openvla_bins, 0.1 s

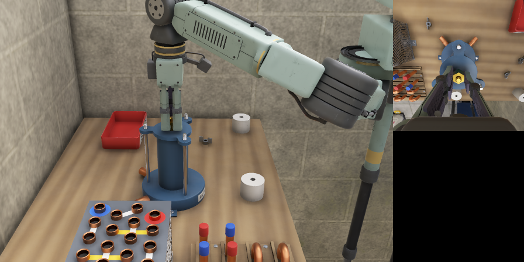R -55 -26 889, 0 89 45, 0 -45 89, 22. Base. Camera 568, 0 -89 -45

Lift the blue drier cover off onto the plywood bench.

128 121 124 128 128 128 22 128 128 128
